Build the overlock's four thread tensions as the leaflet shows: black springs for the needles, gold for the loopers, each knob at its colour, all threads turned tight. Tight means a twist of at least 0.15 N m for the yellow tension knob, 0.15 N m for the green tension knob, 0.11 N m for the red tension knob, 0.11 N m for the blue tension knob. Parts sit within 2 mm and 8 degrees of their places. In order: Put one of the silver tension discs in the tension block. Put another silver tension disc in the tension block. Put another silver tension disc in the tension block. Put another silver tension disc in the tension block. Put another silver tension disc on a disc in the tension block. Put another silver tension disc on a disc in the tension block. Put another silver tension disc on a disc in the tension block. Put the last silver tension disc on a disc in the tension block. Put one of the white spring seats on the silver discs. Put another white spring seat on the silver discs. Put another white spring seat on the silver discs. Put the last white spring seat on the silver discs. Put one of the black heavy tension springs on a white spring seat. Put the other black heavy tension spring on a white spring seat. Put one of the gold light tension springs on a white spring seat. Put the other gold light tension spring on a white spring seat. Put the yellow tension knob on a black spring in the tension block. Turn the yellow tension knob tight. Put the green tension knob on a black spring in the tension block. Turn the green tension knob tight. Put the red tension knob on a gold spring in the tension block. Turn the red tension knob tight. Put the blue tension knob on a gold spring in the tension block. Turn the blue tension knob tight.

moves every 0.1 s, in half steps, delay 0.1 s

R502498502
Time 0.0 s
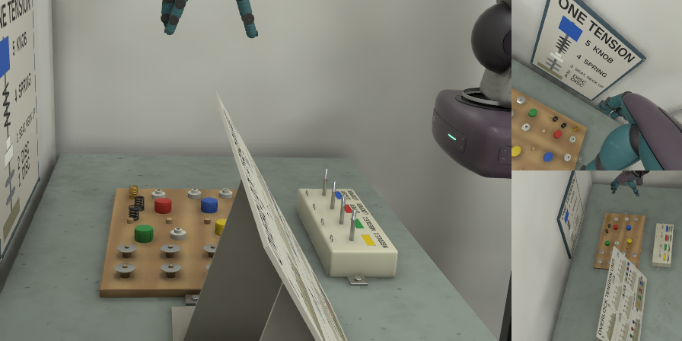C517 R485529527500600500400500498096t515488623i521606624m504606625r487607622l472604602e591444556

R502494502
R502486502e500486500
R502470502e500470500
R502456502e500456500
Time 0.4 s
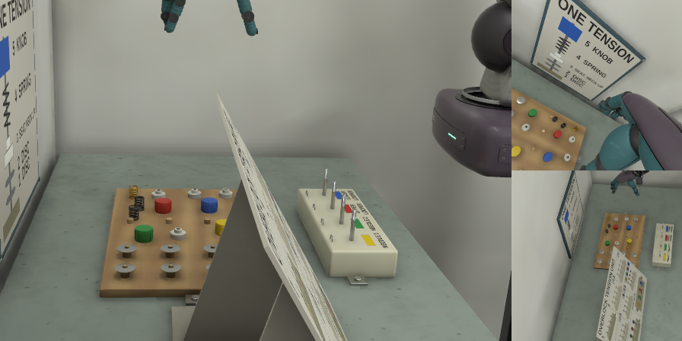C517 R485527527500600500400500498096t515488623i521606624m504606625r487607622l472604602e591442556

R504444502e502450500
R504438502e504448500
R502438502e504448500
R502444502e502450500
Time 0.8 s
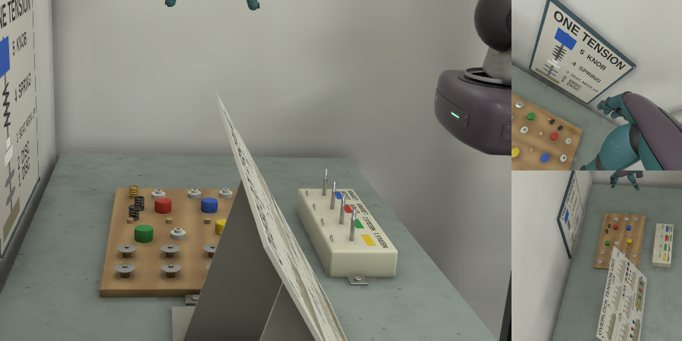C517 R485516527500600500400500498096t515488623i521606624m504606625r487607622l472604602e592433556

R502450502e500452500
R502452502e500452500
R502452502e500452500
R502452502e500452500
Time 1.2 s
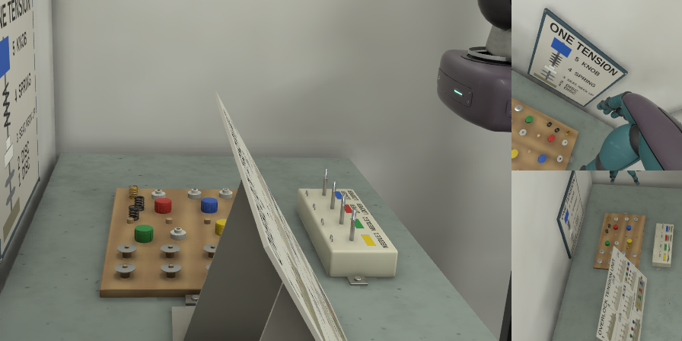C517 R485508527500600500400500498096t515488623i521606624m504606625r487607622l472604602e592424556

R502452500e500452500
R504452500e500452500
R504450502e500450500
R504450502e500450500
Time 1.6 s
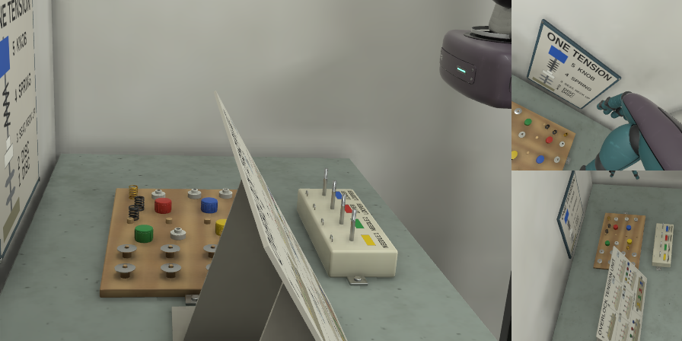C517 R485499527500600500400500498096t515488623i521606624m504606625r487607622l472604602e592415556

R502456502e498450500
R502468502e494458499
Re496474500
hold
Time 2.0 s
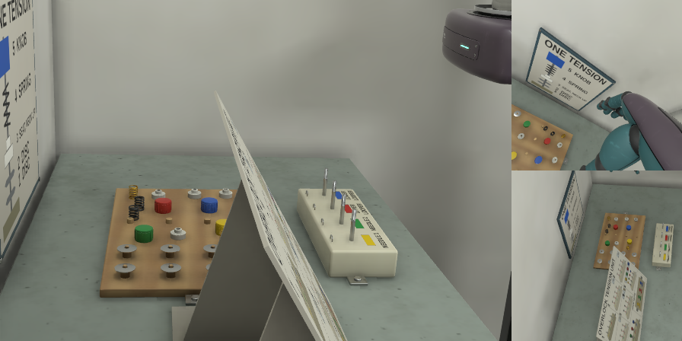C517 R485493527500600500400500498096t515488623i521606624m504606625r487607622l472604602e591409556

hold
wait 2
R502496502
B500501500
B500509500
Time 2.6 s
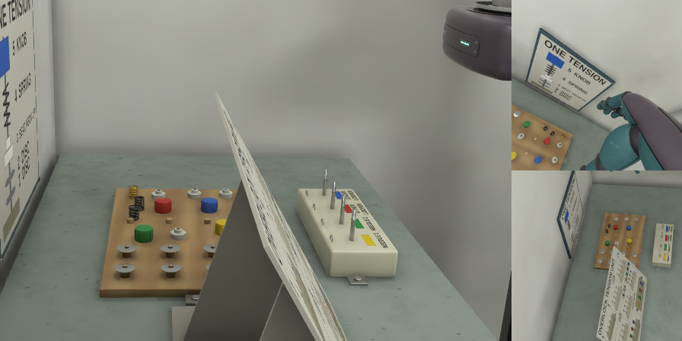C517 R485493527500600500400500498096t515488623i521606624m504606625r487607622l472604602e591408556

B500522500
B500538500
B500549500
B500555500
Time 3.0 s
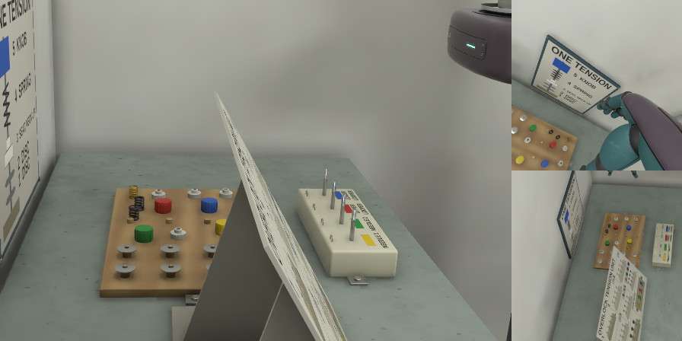C517 R486493513500600500400500498096t515488623i521606624m504606625r487607622l472604602e591408542

B500553500
B500546500
B500534500
B500519500
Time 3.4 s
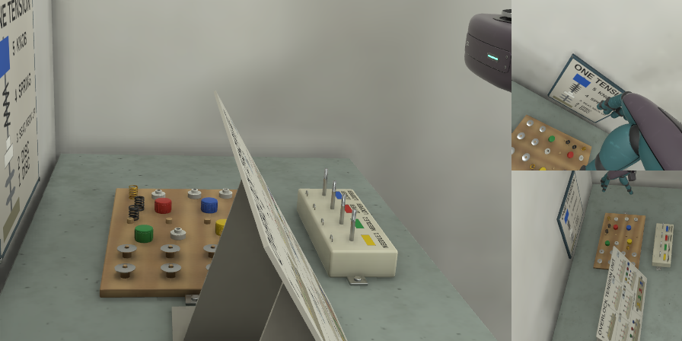C517 R486493492500600501400500497096t515488623i521606624m504606625r487607622l472604602e592408522

hold
hold
hold
hold
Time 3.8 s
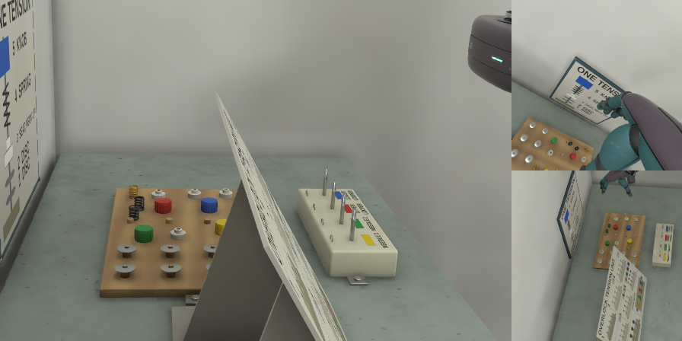C517 R486493492500600500400500498096t515488623i521606624m504606625r487607622l472604602e592408521

hold
hold
hold
hold
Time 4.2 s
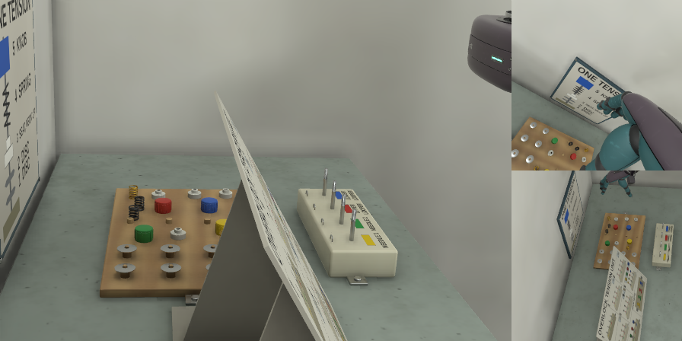C517 R486493491500600500400500498096t515488623i521606624m504606625r487607622l472604602e592408521

hold
Ri499500500m500493500r500499500
Ri497500500m500467494r500480501l501492504
Ri495500500m501445473r501448487l503463506
Rm502451457r502438457l507439486
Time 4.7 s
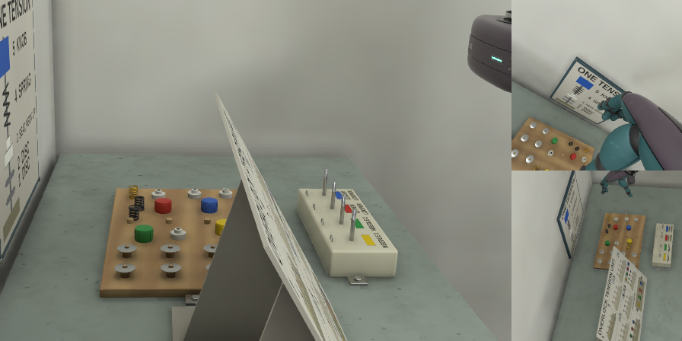C517 R486493491500600500400500498091t515488623i519606624m504582622r488592623l473598605e592408521

Ri497500500m502474462r502461448l506448460
Rm501493480r502488463l504476456
Rm500498493r501499488l500497472
Rm500500495r500500498l500500492
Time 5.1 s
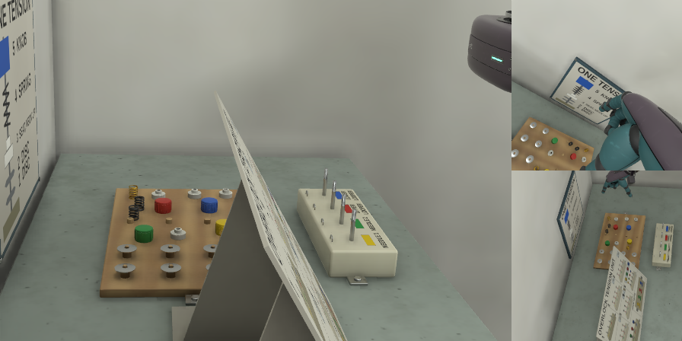C517 R486493491500600500400500498071t515488623i515605624m506544578r490540569l479539563e592408521

R502502502t500505501i500491501m500500496r500500497l500500496
R504518500502494502500t500512501i500484500
R506540501506488503500t500514501i500485496
R512570499510478503500t500512497i500486486
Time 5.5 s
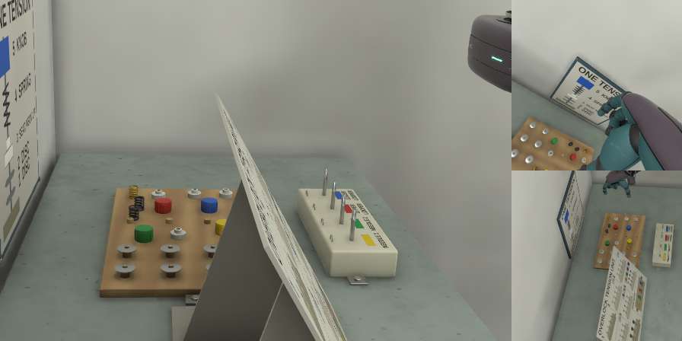C517 R486496491499600502400500494052t515499624i515589623m506544575r490540566l478539560e591408521

R516592497512470505500t500510491i501488484
R522608496512466503500t500512483i501490488
R528616496510464503500t500509486i500497496
R533618495508464501500t501511491i501496499
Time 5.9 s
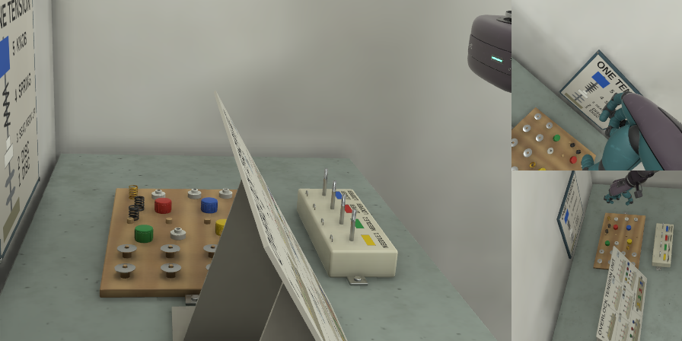C517 R489511490497600508402499478031t516513612i516576608m506544575r490540566l478539559e586409520

R537620495506464499500t500504497
R537618493502466496500t500503499i500497500
R537620495500466496500i500498499
R535620495498466496500t501507499i501493498m500500497r500500498l501501498
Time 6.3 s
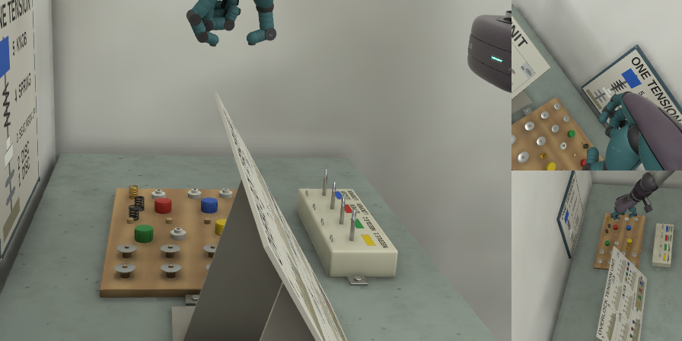C517 R494533489496599510410501457023t516519606i517573607m506544575r490540566l478539559e575412518

R532620497496468496500t500501500i500498500m500500499r500500499l500501500
R530620497494470495500t501506499i501494499m500500498r500501498l500501499e400560477
R528620498492470497500t500499500i499504501m500500502r500500501l500500501
R524620500490470497500
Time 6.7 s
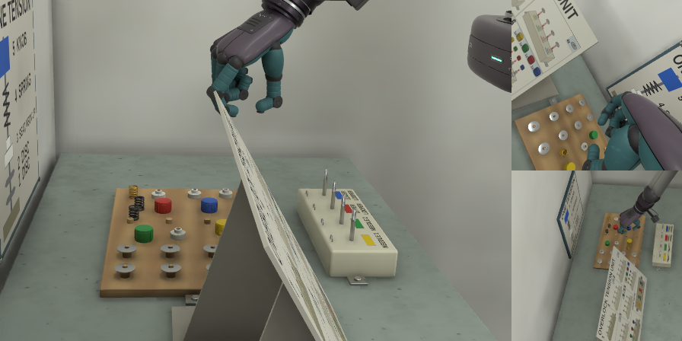C517 R500558488497600507422502438016t517525606i517568606m506544573r490540565l478540559e553424513

R520622500490472497500
R516622501490478497500
R514620501492482495500
R510602503494484495500
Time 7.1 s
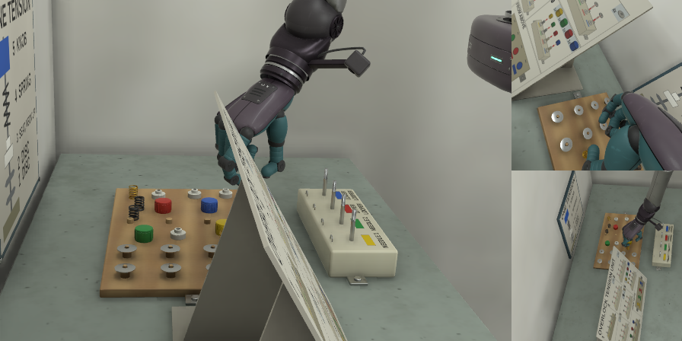C517 R503577488499600502431500427020t516522606i517572607m506544575r490540566l479539559e539437513

R506580503496484498500
R504548502
R502524500500494502500
hold
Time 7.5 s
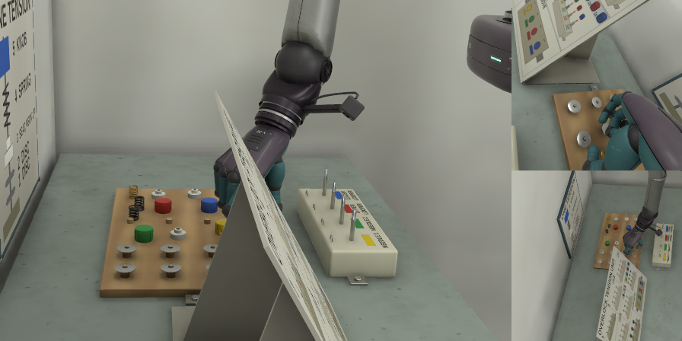C517 R504591488500600500438500422020t516522606i517572607m506544575r490540566l479539559e528452515

hold
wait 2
R502500502
R502506502
R504520500
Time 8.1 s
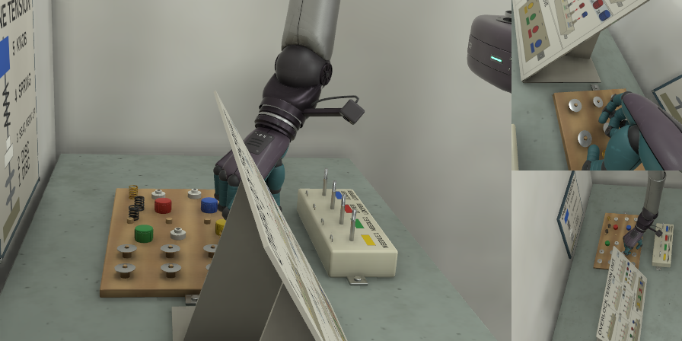C517 R504592488500600500438500422020t516522606i517572607m506544575r490540566l479539559e528453514

R504530500
R504534500
R502528500
R502520500
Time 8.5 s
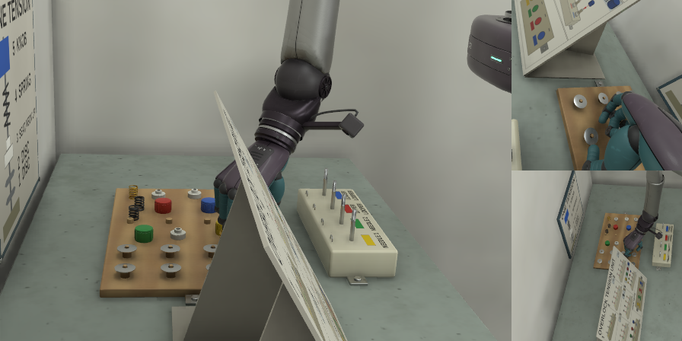C517 R504597487500600500438500422020t516522606i517572607m506544575r490540566l479539559e525458513

R502512500
hold
hold
hold
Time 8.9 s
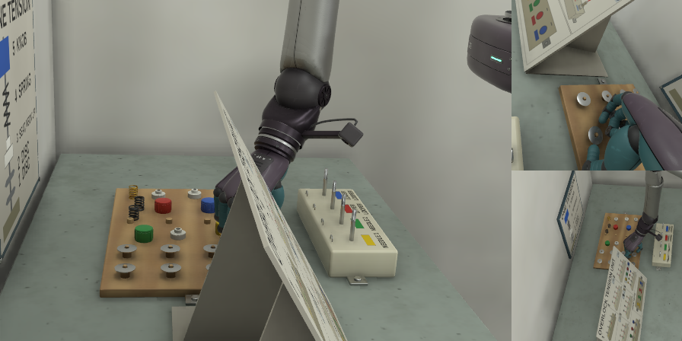C517 R504599487500600500438500422020t516522606i517572607m506544575r490540566l479539559e524460513

hold
hold
R502498502
R504496504
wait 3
Rt501504500i501495500
R502500500
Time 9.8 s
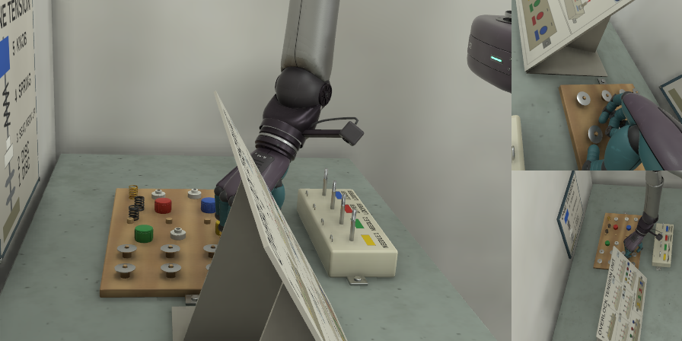C517 R504599488500600500438500422020t516522606i517572607m506544575r490540566l479539559e525459513

Rt501504500i501495500
Ri500495500
R500498500
Rt500502500i500496500
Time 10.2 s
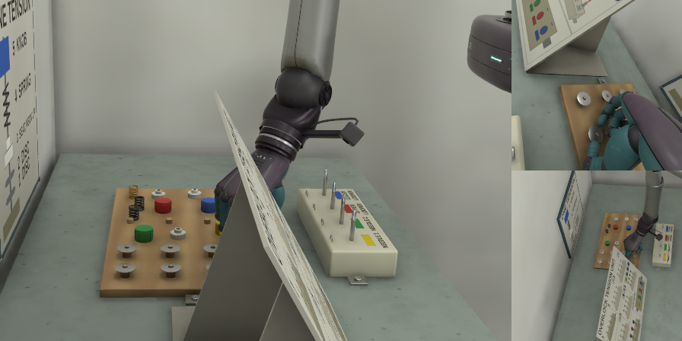C517 R504599488500600500438500422012t518527606i518565607m506544574r490540566l479539559e524460513

Rt500503500i501495500
Rt500499500i500499500
Rt500501499i500498499m500500499r500500499
Rt500504498i500496498m500500497r500500497l500500497
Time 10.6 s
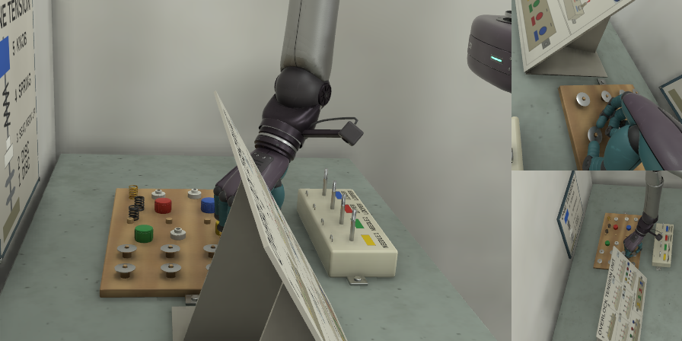C517 R504599487500600500438500422011t517527606i518563608m506544574r490540566l479539559e525459513

Rl501500497
R502490500t500505498i501495498m500500497r500500497
R502480500m500500497r500500497l501501498e508482497
R502464500m500500497r500500497l500500498e516468499
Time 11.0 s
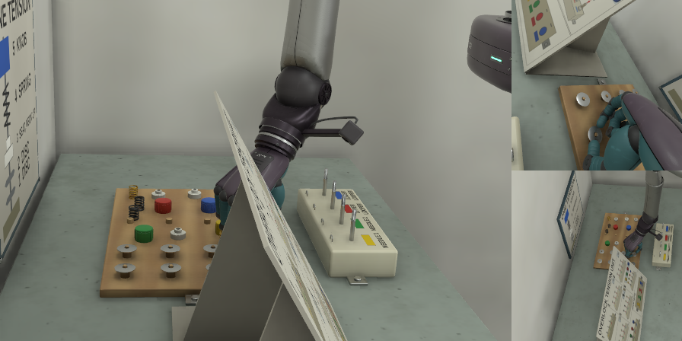C517 R504597487500600500438500422010t518528607i518564608m506544570r490540562l479540556e525458513

R506452503m500500497r500500497l500500498e522456504
R518438504m500500497r500500497l500500498e531440509
R536430503e540432505
R570432504m500500497r500501498l500501498e545432496
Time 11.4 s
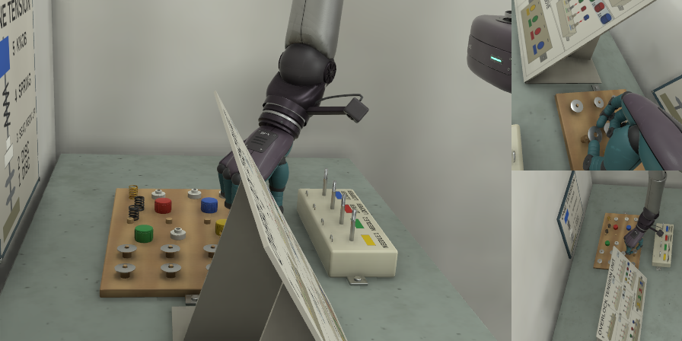C517 R507587488500600500438500422010t518528607i518564608m506544566r491540559l479540553e530448514

R600442503500500498500e541440486
R622460505e532460477
R626478505m500501498r499501499l500501499e517482471
R610496505e500508472
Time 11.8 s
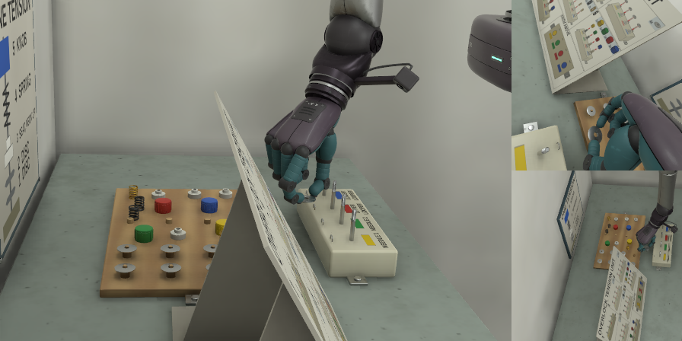C517 R526579488500600500438500422010t518528607i518564608m506544564r490541557l478541552e537440510

R584508505e488522477
R548512504r500502499e485524485
R522510502e489518493
R508506503e494510497
